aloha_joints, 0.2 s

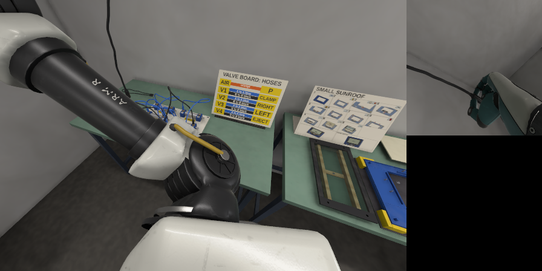R joints 122 13 83 -24 -92 -102, 287 -483 980, 24 -95 18, 93 28 22, 1, tips 18 36 106, 19 57 107, 7 45 63, -10 43 55, -22 42 50. Torso joints 440. Base. Head -85 49. Camera -2 -82 680, 6 -65 -76, -100 -9 0
[2.124, 0.226, 1.445, -0.413, -1.614, -1.782, 0.01, 0.018, 0.036, 0.106, 0.019, 0.057, 0.107, 0.007, 0.045, 0.063, -0.010, 0.043, 0.055, -0.022, 0.042, 0.050, 0.440, 0.000, 0.000, 0.000, -1.482, 0.853]

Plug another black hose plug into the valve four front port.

[2.083, 0.195, 1.415, -0.351, -1.604, -1.711, 0.00, 0.021, 0.055, 0.093, 0.023, 0.038, 0.094, 0.007, 0.044, 0.063, -0.010, 0.044, 0.055, -0.022, 0.042, 0.050, 0.440, 0.000, 0.000, 0.000, -1.481, 0.853]
